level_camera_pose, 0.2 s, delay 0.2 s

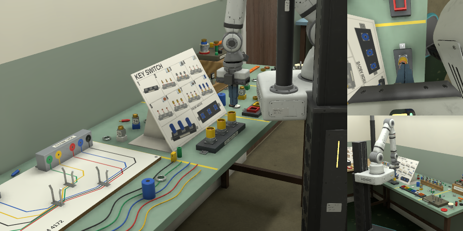R 188 568 1627, 1 100 0, 86 -1 -52, 1. Base. Camera 683, -2 35 94, 100 6 0
R547642657501600500586499448001 B500500500

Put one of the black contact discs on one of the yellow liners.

R547642656500600500585500447000
